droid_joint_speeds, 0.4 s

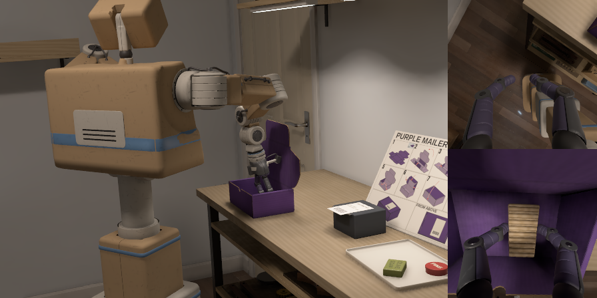R joints 86 9 -117 71 -65 -6 -79, 459 -187 876, 14 -11 -98, -60 -80 0, 46, tips 0 -31 146, 0 32 146. L joints 112 28 -117 142 -72 -20 -70, 331 227 1015, 35 0 -94, -1 -100 0, 24, tips 0 21 146, 0 -20 147. Torso joints 592. Base. Camera -1285 -1198 1458, 81 55 -19, 55 -83 -6

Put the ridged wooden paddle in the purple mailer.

[-0.08, -0.03, -0.04, -0.10, 0.07, -0.01, -0.05, 0.75, 0.000, 0.000, 0.000, 0.000, 0.000, 0.000, 0.00, 0.00, 0.00, 0.00, 0.00, 0.00, 0.00, 0.81, 0.000, 0.000, 0.000, 0.000, 0.000, 0.000, 0.000, 0.000, 0.000, 0.000]
